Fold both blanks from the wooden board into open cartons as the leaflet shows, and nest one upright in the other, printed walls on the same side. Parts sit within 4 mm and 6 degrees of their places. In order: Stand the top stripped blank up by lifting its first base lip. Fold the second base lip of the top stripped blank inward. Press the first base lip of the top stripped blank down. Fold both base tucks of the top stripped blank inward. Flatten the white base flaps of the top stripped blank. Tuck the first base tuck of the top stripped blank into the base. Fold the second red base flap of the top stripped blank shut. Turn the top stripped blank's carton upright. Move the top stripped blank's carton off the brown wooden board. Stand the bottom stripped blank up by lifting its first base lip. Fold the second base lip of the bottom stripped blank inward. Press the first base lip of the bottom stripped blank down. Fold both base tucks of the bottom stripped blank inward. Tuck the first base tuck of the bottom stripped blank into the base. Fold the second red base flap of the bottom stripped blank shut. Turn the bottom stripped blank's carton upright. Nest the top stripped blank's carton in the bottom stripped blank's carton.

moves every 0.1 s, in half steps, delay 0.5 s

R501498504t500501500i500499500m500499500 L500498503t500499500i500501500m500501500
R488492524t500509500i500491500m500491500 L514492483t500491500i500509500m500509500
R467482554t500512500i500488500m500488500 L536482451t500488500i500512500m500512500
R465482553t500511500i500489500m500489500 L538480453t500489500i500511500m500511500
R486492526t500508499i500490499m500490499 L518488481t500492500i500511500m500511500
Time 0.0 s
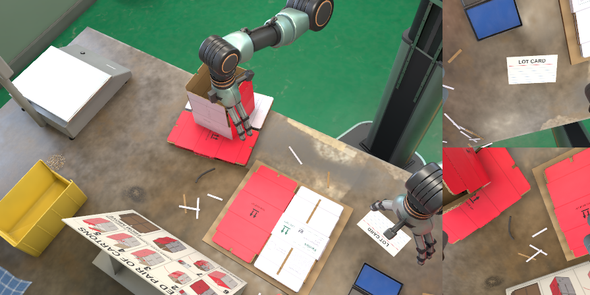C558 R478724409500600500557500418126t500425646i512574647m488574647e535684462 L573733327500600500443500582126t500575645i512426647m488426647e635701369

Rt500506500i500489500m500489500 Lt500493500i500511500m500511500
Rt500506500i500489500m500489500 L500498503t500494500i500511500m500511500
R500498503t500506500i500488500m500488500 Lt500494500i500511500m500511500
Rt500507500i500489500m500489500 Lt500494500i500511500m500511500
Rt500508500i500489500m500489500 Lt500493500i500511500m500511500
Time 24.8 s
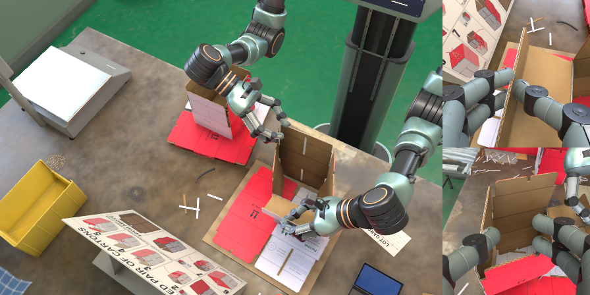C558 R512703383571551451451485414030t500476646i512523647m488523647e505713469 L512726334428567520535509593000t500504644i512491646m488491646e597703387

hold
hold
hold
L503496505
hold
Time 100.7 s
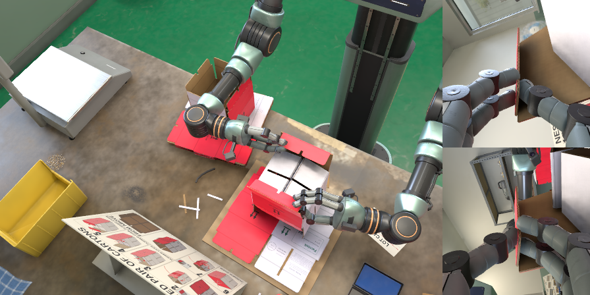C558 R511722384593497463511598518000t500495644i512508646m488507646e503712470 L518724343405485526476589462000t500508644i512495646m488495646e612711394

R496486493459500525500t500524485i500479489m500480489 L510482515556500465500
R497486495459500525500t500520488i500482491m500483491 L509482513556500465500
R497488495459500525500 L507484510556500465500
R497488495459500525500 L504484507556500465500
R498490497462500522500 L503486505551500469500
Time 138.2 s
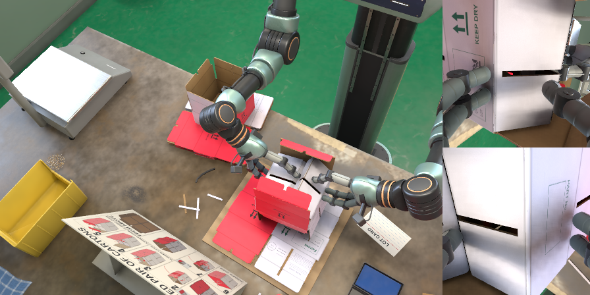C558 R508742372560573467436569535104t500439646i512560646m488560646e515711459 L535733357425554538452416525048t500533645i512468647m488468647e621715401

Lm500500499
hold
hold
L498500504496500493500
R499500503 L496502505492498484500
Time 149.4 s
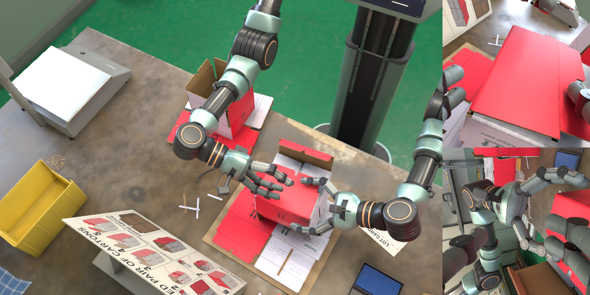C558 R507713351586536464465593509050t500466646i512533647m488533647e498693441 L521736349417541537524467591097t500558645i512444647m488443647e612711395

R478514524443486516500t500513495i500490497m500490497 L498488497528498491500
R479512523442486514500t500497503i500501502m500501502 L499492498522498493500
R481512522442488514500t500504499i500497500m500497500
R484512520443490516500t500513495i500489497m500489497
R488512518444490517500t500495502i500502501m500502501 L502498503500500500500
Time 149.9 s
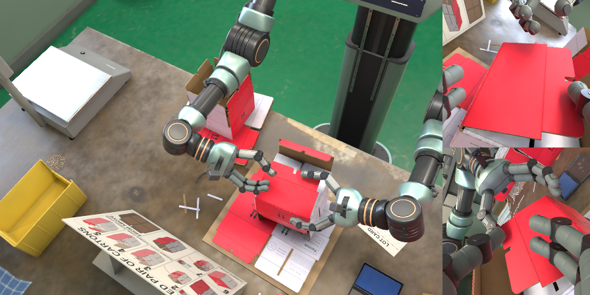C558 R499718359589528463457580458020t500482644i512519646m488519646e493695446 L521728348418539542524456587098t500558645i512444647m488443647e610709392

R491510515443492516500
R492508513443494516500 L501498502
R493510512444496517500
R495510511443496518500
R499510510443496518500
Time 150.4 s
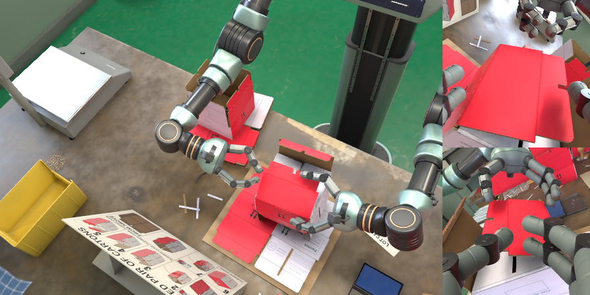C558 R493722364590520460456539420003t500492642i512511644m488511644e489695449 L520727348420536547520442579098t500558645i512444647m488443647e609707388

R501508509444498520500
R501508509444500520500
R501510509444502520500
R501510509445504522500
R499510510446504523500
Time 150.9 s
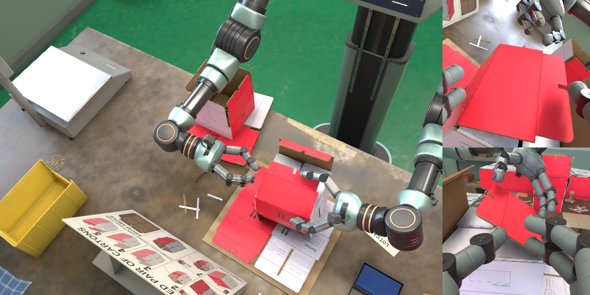C558 R490726367589512457459485410016t500483645i512516646m488516646e487695451 L520727348420536547520442579098t500558645i512444647m488443647e609707388

R499506510457502519500
R502502506479502509500
hold
R503496501500500500500
R501496502
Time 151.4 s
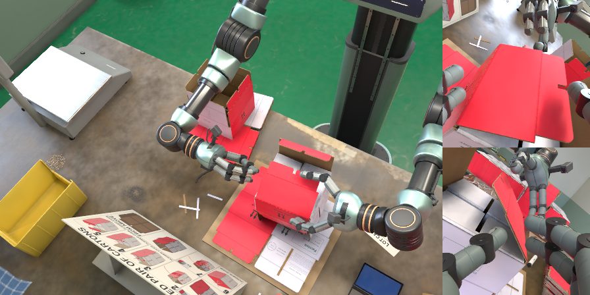C558 R490729368587505452466434432016t500483645i512516646m488516646e487697453 L520727348420536547520442579098t500558645i512444647m488443647e609707388

hold
hold
R506492501504492509500
R508490497508484519500
R513490491510482519500
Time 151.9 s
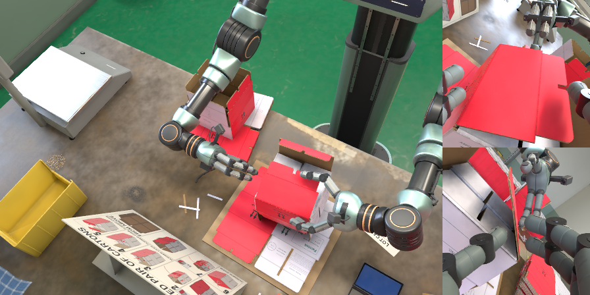C558 R490730369586503450472420447016t500483645i512516646m488516646e488698454 L520727348420536547520442579098t500558645i512444647m488443647e609707388

R521494488508486516500
R527496487507492510500
R528498489
R528500491
R527500494502500499500
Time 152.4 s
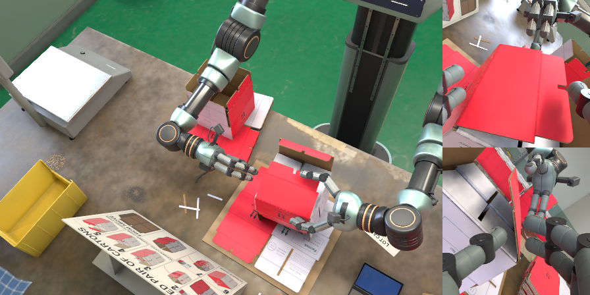C558 R490729369589510455480420443016t500483645i512516646m488516646e487696452 L520727348420536547520442579098t500558645i512444647m488443647e609707388

R515500497
hold
hold
R502496503
hold
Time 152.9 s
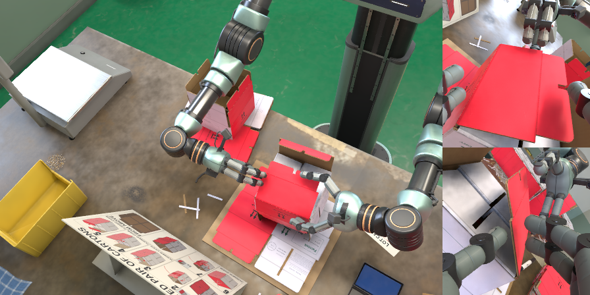C558 R496730365591519462490422438016t500483645i512516646m488516646e490695448 L520727348420536547520442579098t500558645i512444647m488443647e609707388

hold
hold
hold
R501496502502504492500t500505500i500496500m500496500 L499498498512498497500
R501496502503510483500 L497498495522496493500
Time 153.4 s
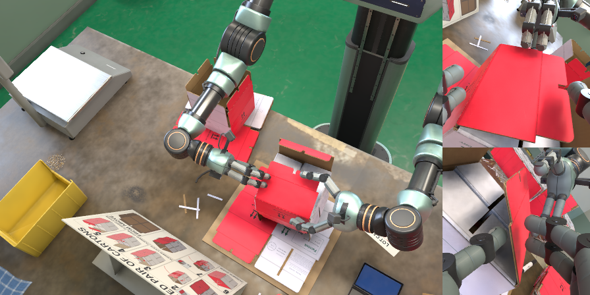C558 R498730364591519462490423438016t500483645i512516646m488516646e491695448 L520727348420536547520442579098t500558645i512444647m488443647e609707388

R501496502504512481500t500505500i500496500m500496500 L498498497517496493500
R501496502504514481500t500505500i500496500m500496500 L500500500509498496500
R499496503502514484500t500505500i500496500m500496500 L502500503
R501496504500510488500t500505500i500496500m500496500 L503502505498500501500
R502496503t500505500i500496500m500496500
Rt500500499i500498500m500495500
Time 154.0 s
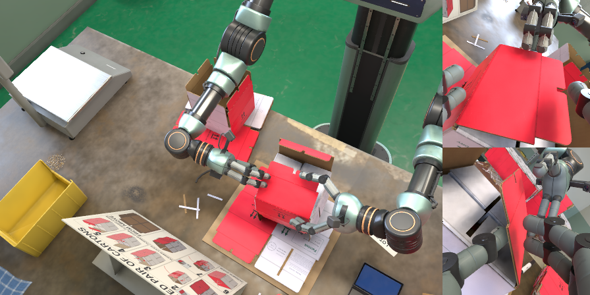C558 R498729364590514459483424437011t500486645i512513646m488513646e491696449 L520727347420534549518435574098t500558645i512444647m488443647e608706387

R501498502499500498500t500507497i500495498m500495498
Rt500519489i500486493m500486493
Rt500530480i500478488m500478487
Rt500531478i500476486m500476485
Rt500530479m500476486 L502498503498500501500
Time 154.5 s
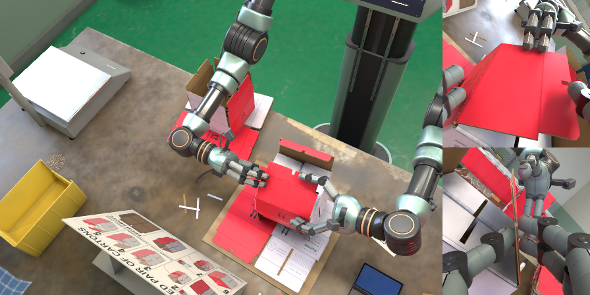C558 R498729364587503451468428438000t500492646i512509647m488509647e492699452 L520727347420534550516433572098t500558645i512444647m488443647e608706387

L501504502496500501500
L502508503489502502500
L504506509480504506500
L506506513474504508500
L508512512476504506500
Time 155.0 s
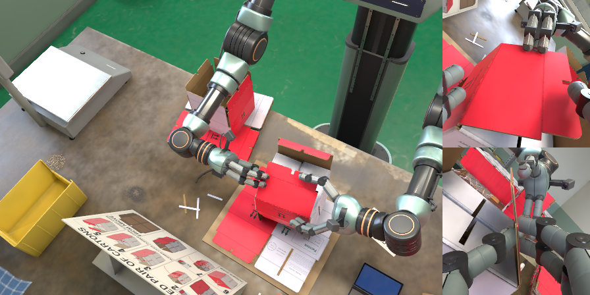C558 R498729363587502451467428439000t500494644i512507646m488507646e492699452 L520727347420534550516433572098t500558645i512444647m488443647e608706386

L507516510484502505500
L503516505492500503500
L501518502
L500518500502500499500
L500518500506500498500
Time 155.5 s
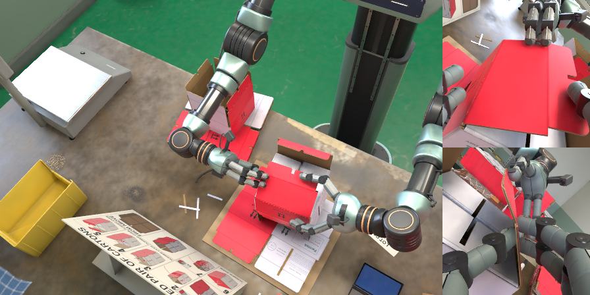C558 R498729363587502451467428439000t500494644i512507645m488507646e492699452 L520730348420537546520444580098t500558645i512444647m488443647e609708389

R502496503 L500518500511500498500t500499501
L499516498512498497500t500498501
L499516496514498496500
L499514496511498495500t500496501
hold
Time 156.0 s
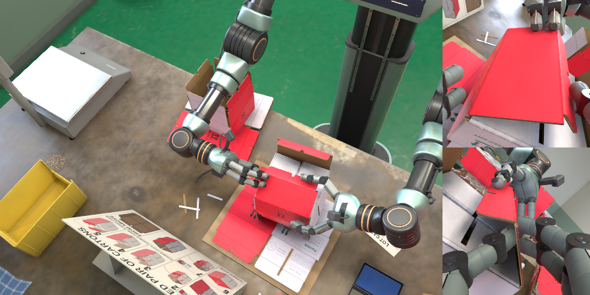C558 R498729363587502451467428439000t500494644i512507645m488508646e492699452 L521735349419539545522450584099t500559645i512444647m488443647e610709391

L501500502t500496500
Lt500496500
hold
Rt500517491i500487494m500485493
Rt500502499i500499499m500498499 L500500500
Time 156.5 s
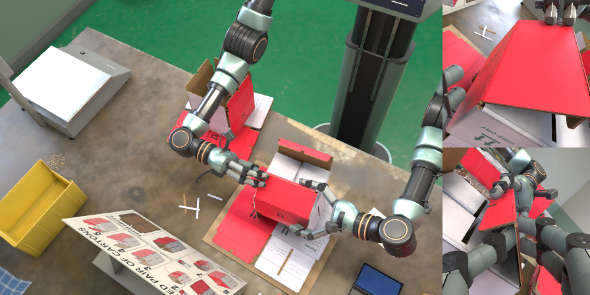C558 R498729363587502451467428439000t500494644i512507645m488507646e492699452 L520739348420536548520440577099t500560646i512444647m488443647e607706387

Rt500499500i500501500m500501500
Rt500498500i500502500m500502500
Rt500497500i500503500m500503500 L501498502
hold
Rt500498499
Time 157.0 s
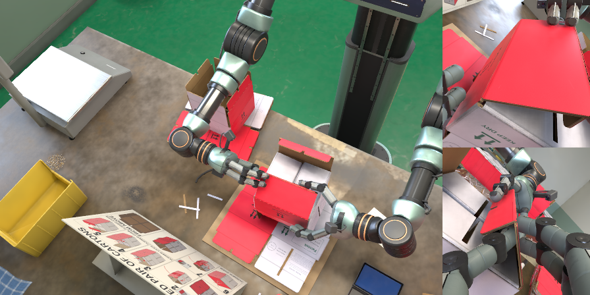C558 R498729364587502450467428439000t500494644i512507646m488508646e492699452 L520740348420536548519439577098t500558646i512444647m488443647e607706388

Lt500499500
hold
R504498507498500501500 L502498506498500501500t500500501
R505500511497500502500 L504498509497500502500t500501500
R506500513495500503500 L505498511494500502500
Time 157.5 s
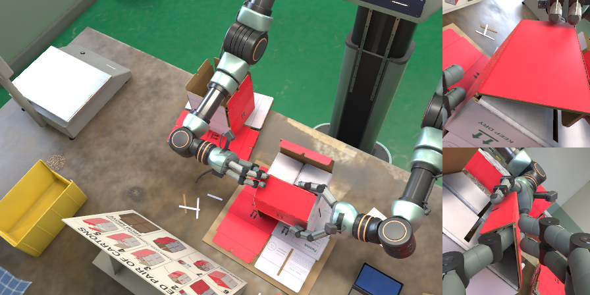C558 R498729364587502451467428438004t500490645i512510646m488511646e492699452 L520740347420536548519439577096t500557646i512444647m488443647e607706387

R506500513494500502500t500499501 L504498509494500502500
R506500513494500502500i500501500 L502500511494500502500
R503500512494500502500t500498501m500501500 L504500509
L502498506498500501500
hold
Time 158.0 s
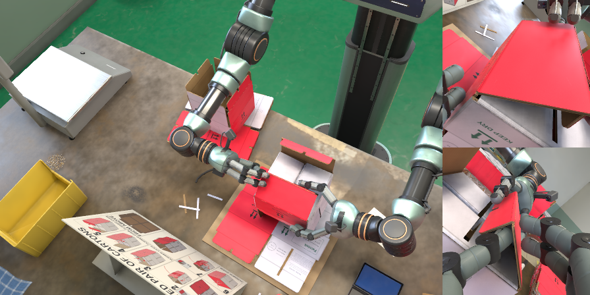C558 R498729365587502451468427440006t500489644i512511646m488512646e493700453 L520740348420536547520441578097t500557646i512444647m488443647e608707388

Ri500501500
L502498503
Rt500499500
hold
Rt500496500i500504500m500504500
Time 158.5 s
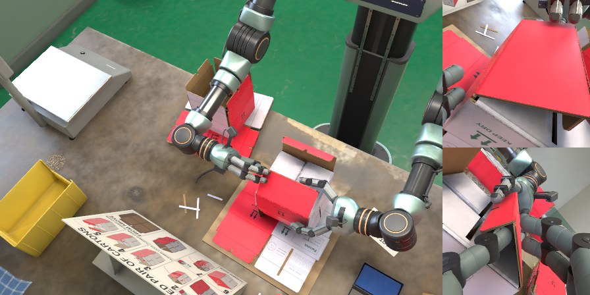C558 R499730367587501451469424443008t500487645i512512646m488512646e494702456 L521740350419537546520444581098t500558646i512444647m488443647e609709391

R494496506502498503500t500488500i500512500m500513500
R485494510504494507500t500480500i500520500m500520500 Lm500501500
R475494514504492509500t500475500i500525500m500525500 L501498502
R470492517504490509500t500474500i500526500m500526500
R467492519504494507500
R465492520
R478494514t500497500i500504500 Lm500501500
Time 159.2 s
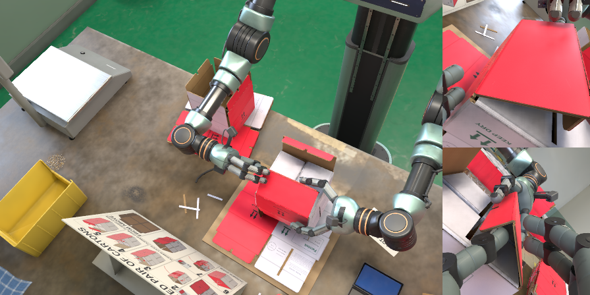C558 R498730367587502451470424442018t500482645i512516646m488517646e493702455 L521740350419537546520444581098t500558646i512444647m488442647e609709391

hold
R502498503
hold
hold
hold
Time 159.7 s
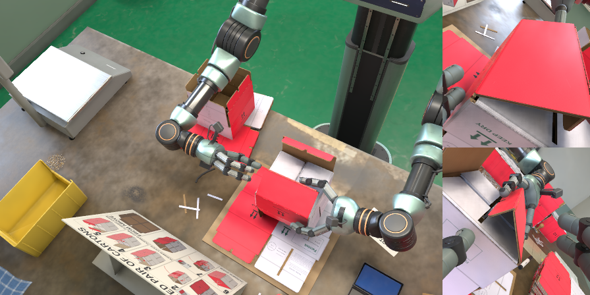C558 R490729371590510456478425438080t500451645i512547646m488548647e487697454 L521740350419537546520444581098t500558646i512444647m488443647e609709391

R505494497523500492500 L500490500488506503500i500504500
R512490492547502484500 L500484500477510505500
R517488489556504483500 L500486500477506505500i500504500
R518488488556504483500 L501490502483502504500i500504500
R520484487554506484500 L501492502492500503500i500504500
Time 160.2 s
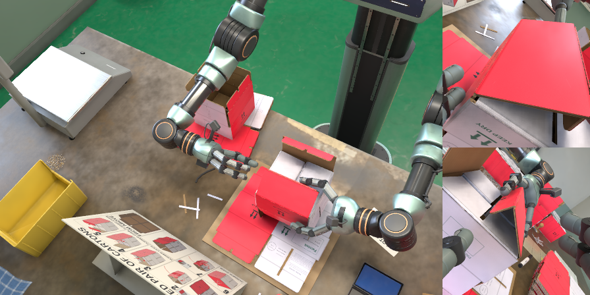C558 R488729372590510456478425438082t500450646i512549646m488549646e486696454 L521740350419537546520444581098t500558646i512444647m488443646e609709391

R522482486556508483500 L501496502i500505500
R523482485556508483500 Lt500485501i500509500m500512501
R524482482554508484500 Lt500469498i500520499m500524500
R526482481554510484500 Lt500460494i500527497m500531498
R526482481554512484500 Lt500470494i500521497m500527497
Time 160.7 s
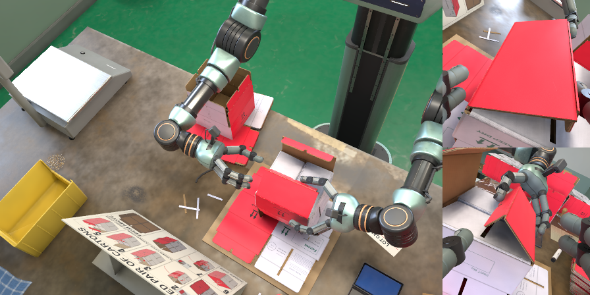C558 R491727369590515460467462413082t500450646i512549646m488549646e487696452 L521738350420542544526458587095t500558646i512449647m488443646e609709392

R526482481554512484500 Lt500480494i500516496m500522496
R526480481556514483500 Lt500512503i500492502m500497501
R525482479556516483500 Lt500525505i500480503m500483502
R521488484544512488500 Lt500530504i500474503m500476502
Lt500519501
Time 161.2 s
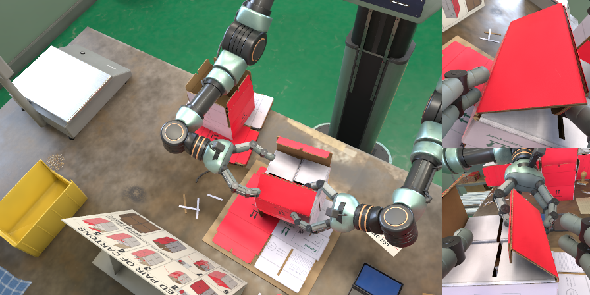C558 R498723363590522461458515411082t500450646i512549646m488549646e491697450 L521738349420541543526459587041t500526643i512472645m488466646e609709392

R503496501504502499500
hold
Lm500499500
R492498505504502499500 L504498502
R462498508519510492500 L515498497
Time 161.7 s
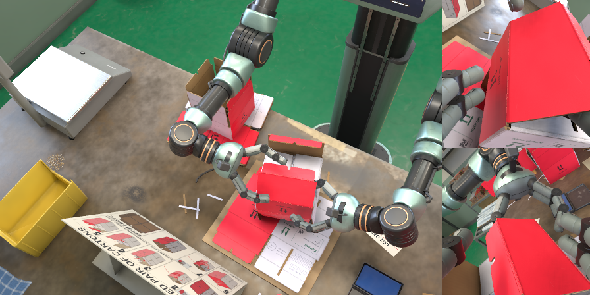C558 R503719358589527462454558433082t500450646i512549646m488549646e495697447 L521738350420541543526459587067t500543646i512459647m488458647e609709392

R442502517533518488500 L530498495
R454516532541522485500 L544498490
R480528546542522484500 L556498487
R502536561544524483500 L567498485
R516536568543524481500 L562498495
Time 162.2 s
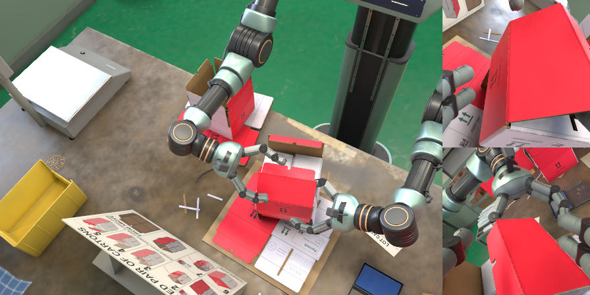C558 R501719358588528461453561436082t500450646i512549646m488549646e495697447 L521738349420541543526459587078t500548645i512453647m488453646e610709392

R517534570543522481500 L540504529
R513532563543522481500 L520510559
R507532548543522481500 L508512571
R507528529537520483500 L506510563
R511514510519510490500 L497504535
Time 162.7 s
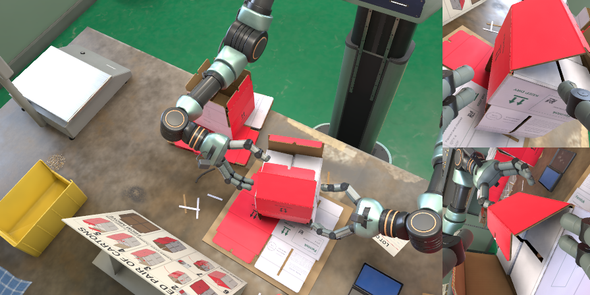C558 R494726369583532455455586476082t500450646i512549646m488549646e492702457 L535738346420541543526459587079t500548645i512453647m488453646e619710390

R516504499 L489500509500504500500
R517500501 L487500494500510500500
R517498508 L488500486500516500500
R516498513 L491498487500520500500
R514498515 L491496487500522500500
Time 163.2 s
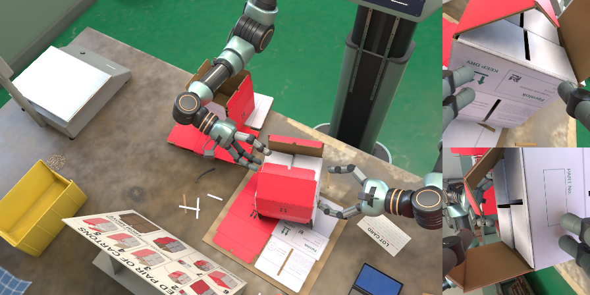C558 R497735382579536451469593518082t500450646i512549646m488549646e498711474 L540741360420541543526459587079t500548645i512453647m488453646e628715402

R514498515 L492496488500520500500
R515498512 L491498487500520500500
R517498511 L493498486500520500500
R513496508 L494498487499518498500
R507498507
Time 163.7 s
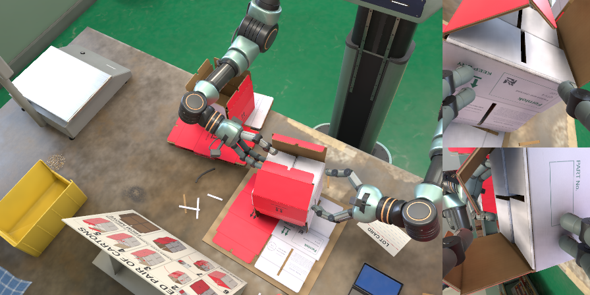C558 R501735383580536451469593519082t500450646i512549646m488549646e501713476 L536741358426541553537458583079t500548645i512453647m488453646e621713397

R500498507 L502496499
R489498512 L514496496
R481498515 L522496490
R488498510 L514498493
hold
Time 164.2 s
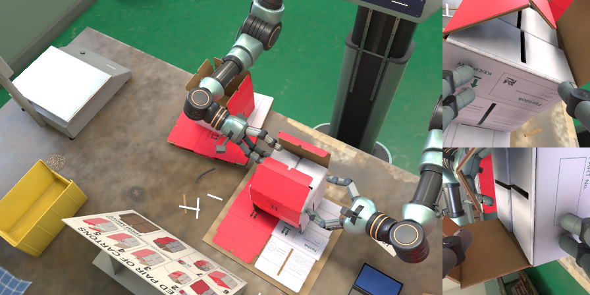C558 R504735385580536451469593519082t500450646i512549646m488549646e503715479 L534741354437541566551458575079t500548645i512453647m488453646e610706385

hold
hold
R493484486 L496494498501500504500t500506500i500494500m500494500
R483470470 L490488492503498508500t500514500i500486500m500486500
R473464465500502500500 L487484492503498508500
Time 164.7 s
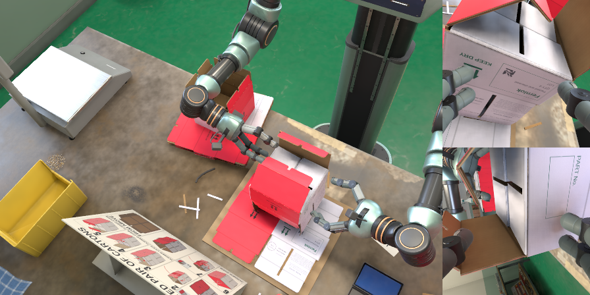C558 R501735387580536451470593518082t500450646i512549646m488549646e501714481 L537741352437541566551458575079t500548645i512453647m488453646e611705384

R469464468 L487482494502498506500t500508500
R466458467500500500500 L488480496501498504500
R469452463 L488480496502498503500
R477450458500498500500 L488480493502498503500
R489454457 L490482492501498504500
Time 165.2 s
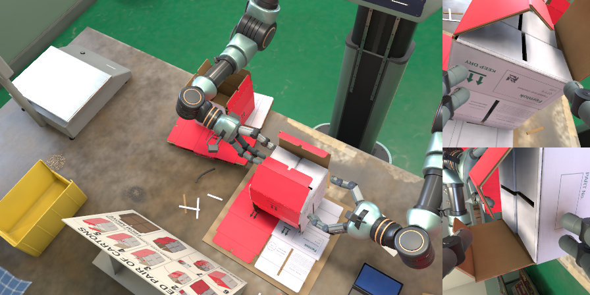C558 R499731383580536451470593518082t500450646i512549646m488549646e499713477 L535739351435538566552459575096t500557646i512444647m488444647e611704382

R499460458500498500500 L490480492501498504500
R509470458500498500500 L489480495502498503500
R517476457500498500500 L488480500502500503500
R525480457 L486482507501500504500
R536490457499498503500 L478490517
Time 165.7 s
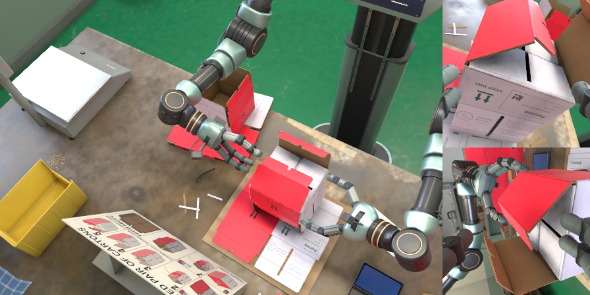C558 R491719372580535452470594518082t500450646i512549646m488549646e492706465 L531734349432535565552460575106t500562646i512439647m488439647e609702381

R546500458 L469500525
R551508464500498500500 L465504527
R546512472500498500500 L465506527
R527506487 L467506526
L467504526
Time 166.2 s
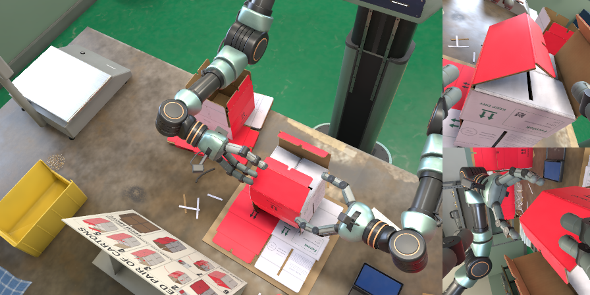C558 R494713360581535454470594518082t500450646i512549646m488549646e492700453 L527730348431532565553461575106t500562646i512439647m488439647e607701380

L480502518
R499498503
hold
hold
hold
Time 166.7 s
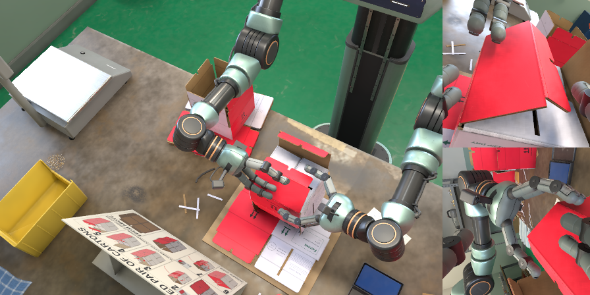C558 R505715352582536455469593517082t500450646i512549646m488549646e499698446 L518732355431531565553461575106t500562646i512439647m488439647e601702384

hold
L503496508
L505496511
hold
hold
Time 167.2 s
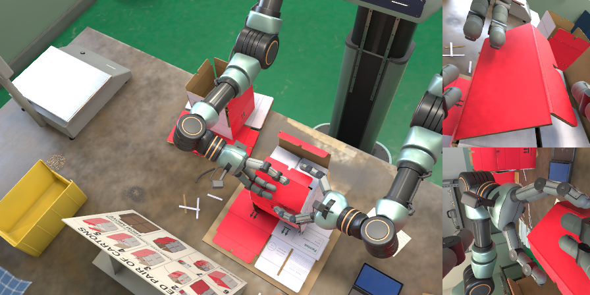C558 R505715352582536455469593517082t500450646i512549646m488549646e499698446 L516732356431531565553461575106t500562646i512439647m488439647e599702385

hold
Lt500490500
Lt500487500
hold
Lt500494500
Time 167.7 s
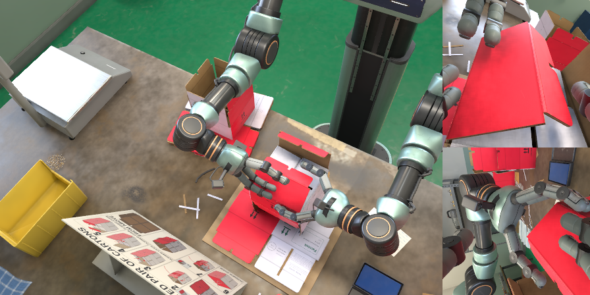C558 R505715352582536455469593517082t500450646i512549646m488549646e499698446 L517732357431532565553461576106t500562646i512439647m488439646e600703386

Lt500493499
Lt500490498
Lt500490498
Lt500490498
Lt500491497
Lt500495498
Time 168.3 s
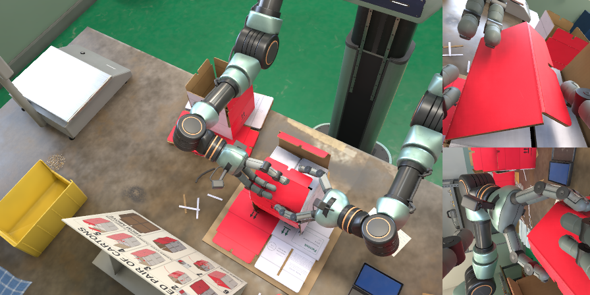C558 R505715352582536455469593517082t500450646i512549646m488549646e499698446 L516732357431532565553461575094t500550646i512439647m488438646e600703386

Lt500501500
Lt500508503
Lt500500503
Lt500492503
Lt500492501
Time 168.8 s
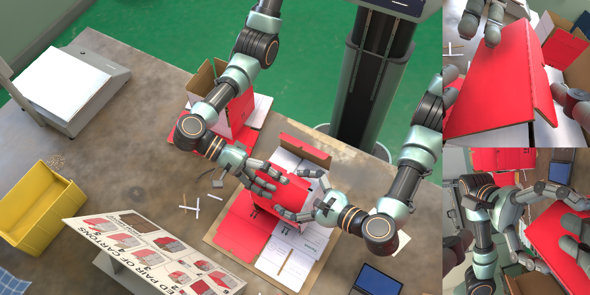C558 R505715352582536455469593517082t500450646i512549646m488549646e499698446 L516732357431532565553461576083t500538642i512439647m488437646e600703386

hold
hold
hold
hold
hold
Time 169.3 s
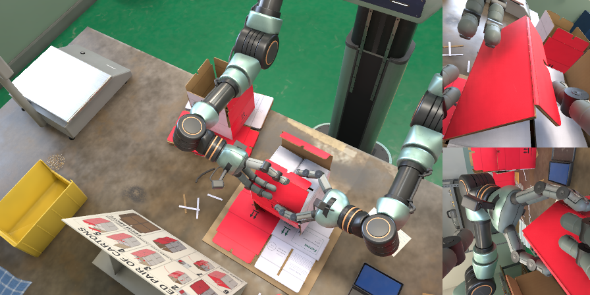C558 R505715352582536455469593517082t500450646i512549646m488549646e499698446 L516732357431532565553461575082t500537646i512439647m488438646e600703386

hold
hold
Rt500510500i500491500m500491500 L503502505492500505500t500523500i500504500m500505500
Rt500514500i500488500m500488500 L503506505483500511500t500527500i500501500m500501500
Ri500488500m500488500 L506510506481500515500
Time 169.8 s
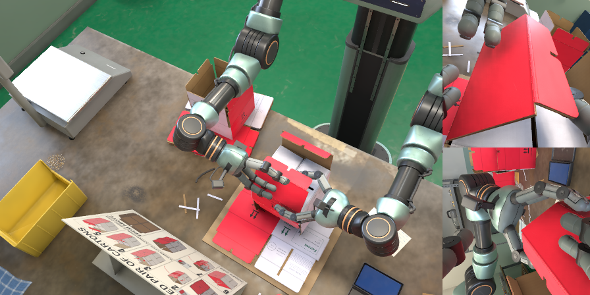C558 R505715352582536455469593517082t500450646i512549646m488549646e499698446 L516732357431532565553461575079t500535646i512439647m488438646e600703386

Rt500510500i500488500m500488500 L506510506481500515500i500498500
Rt500510500i500488500m500488500 L505504504484494508500i500499500
R501498502498500501500t500508498i500493499m500493499 L506498501489490502500
R500504500492498505500t500502500i500498500m500498500 L504494499493488500500
R498510497485496510500t500506499i500496499m500496499 L504494499493488500500
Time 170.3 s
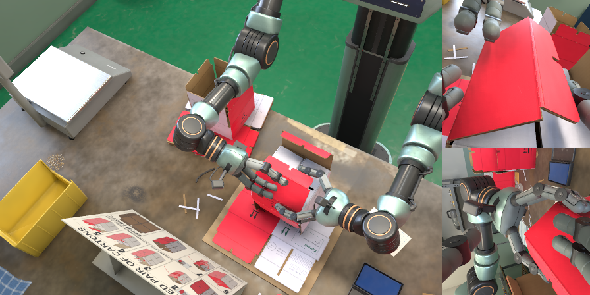C558 R505715352582536455469593517063t500460646i512540646m488540646e499698446 L517733357429533562555470578098t500556646i512441647m488441646e601704387

R497518495483496514500t500517495i500487497m500487497 L504494499493488500500
R497524495481496515500t500503500i500497500m500497500 L507494500494488502500
R498528497481496515500t500495501i500502501m500502501 L507494500493488500500
R499530498481496515500t500491503 L504496499493486500500
R500526500483496514500 L503496501493488500500
